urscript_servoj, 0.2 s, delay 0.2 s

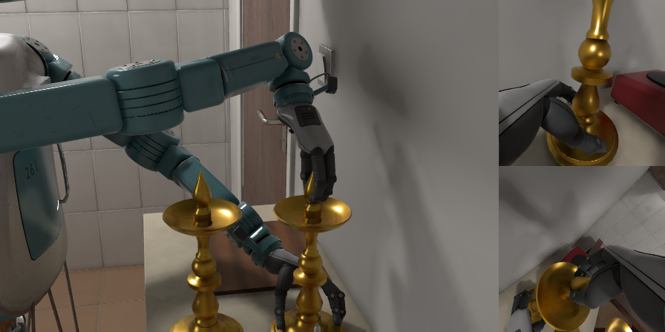R joints 103 -2 -95 46 67 -112 118, 596 -112 273, 1 0 -100, 22 -98 0, 22, tips 13 29 124, 24 65 124, 7 66 125. L joints 60 3 -84 50 -152 11 -88, 596 -113 27, 4 -75 -66, -100 2 -9, 83, tips 19 1 125, 21 -96 126, 6 -98 125. Torso joints 353. Base. Camera 452 -990 648, 4 93 -35, 100 -5 0
servoj([1.8052, -0.0394, -1.6525, 0.7999, 1.1679, -1.9534, 2.0647]) # right
rq_move(197) # right
set_thumb([0.013, 0.029, 0.124]) # right
set_index([0.024, 0.065, 0.124]) # right
set_middle([0.007, 0.066, 0.125]) # right
servoj([1.0524, 0.0548, -1.4733, 0.8799, -2.6478, 0.1953, -1.5344]) # left
rq_move(33) # left
set_thumb([0.019, 0.001, 0.125]) # left
set_index([0.021, -0.096, 0.126]) # left
set_middle([0.006, -0.098, 0.125]) # left
set_torso([0.353])
set_base([0.000, 0.000, 0.0000])

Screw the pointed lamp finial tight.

servoj([1.8067, -0.0274, -1.6505, 0.8239, 1.1660, -1.9476, 2.0456]) # right
rq_move(234) # right
set_thumb([0.014, 0.031, 0.123]) # right
set_index([0.024, 0.064, 0.124]) # right
set_middle([0.007, 0.065, 0.125]) # right
servoj([1.0520, 0.0509, -1.4828, 0.8676, -2.6415, 0.1930, -1.5361]) # left
rq_move(38) # left
set_thumb([0.015, 0.001, 0.125]) # left
set_index([0.021, -0.095, 0.126]) # left
set_middle([0.004, -0.096, 0.126]) # left
set_base([0.000, 0.000, -0.0001])
